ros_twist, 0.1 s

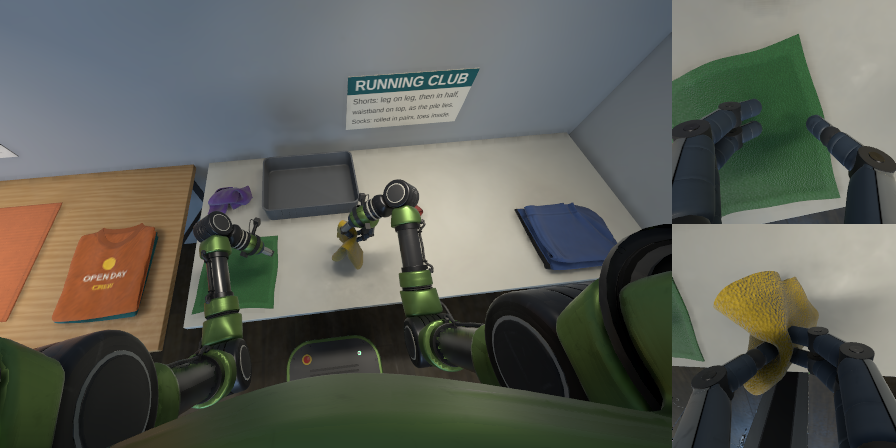R 466 -110 979, 0 17 -98, 0 -98 -17, 5, tips 0 -11 143, 12 11 144, -12 10 144. L 490 221 898, 26 0 -97, -42 -90 -11, 42, tips 0 30 145, 12 -29 147, -12 -29 146. Base. Camera 98 -7 1740, 48 -5 -87, -11 -99 0

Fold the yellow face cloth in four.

right_twist: {linear: {x: 0.000, y: 0.000, z: 0.000}, angular: {x: 0.00, y: 0.00, z: 0.00}}
right_gripper: {position: 0.000}
right_thumb: {thumb_x: 0.000, thumb_y: 0.000, thumb_z: 0.000}
right_index: {index_x: 0.000, index_y: 0.000, index_z: 0.000}
right_middle: {middle_x: 0.000, middle_y: 0.000, middle_z: 0.000}
left_twist: {linear: {x: 0.000, y: 0.000, z: 0.000}, angular: {x: 0.00, y: 0.00, z: 0.00}}
left_gripper: {position: 0.042}
left_thumb: {thumb_x: 0.000, thumb_y: 0.000, thumb_z: 0.000}
left_index: {index_x: 0.000, index_y: 0.000, index_z: 0.000}
left_middle: {middle_x: 0.000, middle_y: 0.000, middle_z: 0.000}
cmd_vel: {linear: {x: 0.000, y: 0.000}, angular: {z: 0.00}}
